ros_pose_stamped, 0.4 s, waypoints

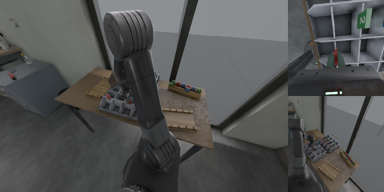R 342 309 107, 0 1 -100, 100 1 0, 10. Base. Head 19 46. Camera -94 28 691, 66 23 -72, 33 -95 0
pose: {position: {x: 0.3419, y: 0.3094, z: 0.1069}, orientation: {x: -0.702, y: -0.712, z: -0.002, w: 0.002}}
gripper: {position: 0.0103}
base: {forward: 0.0000, left: 0.0000, turn_left: 0.000}
head: {pan: 0.332, tilt: 0.803}

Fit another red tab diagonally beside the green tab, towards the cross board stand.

pose: {position: {x: 0.3419, y: 0.3094, z: 0.0989}, orientation: {x: -0.703, y: -0.711, z: -0.002, w: 0.001}}
gripper: {position: 0.0005}
base: {forward: 0.0000, left: 0.0003, turn_left: 0.000}
head: {pan: 0.331, tilt: 0.803}
